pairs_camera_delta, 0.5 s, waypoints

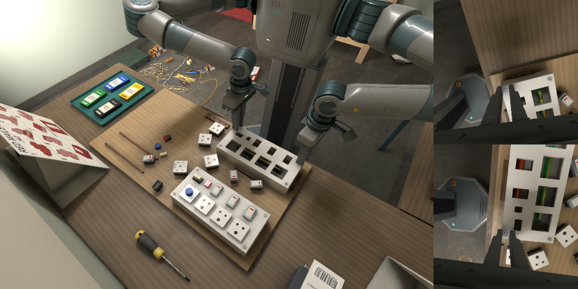R 78 -73 881, 2 62 79, -64 62 -46, 16. L 283 47 781, 2 62 79, -69 58 -43, 16. Base. Camera 727, -3 -61 -79

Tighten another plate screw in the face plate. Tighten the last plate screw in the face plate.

R: position x=+0 y=+0 z=+0 rotation rx=-1.7 ry=-44.4 rz=-57.4 | L: position x=+0 y=+0 z=+0 rotation rx=-1.5 ry=-44.5 rz=-57.3 | base forward=+0 left=+0 turn_left=+0.0
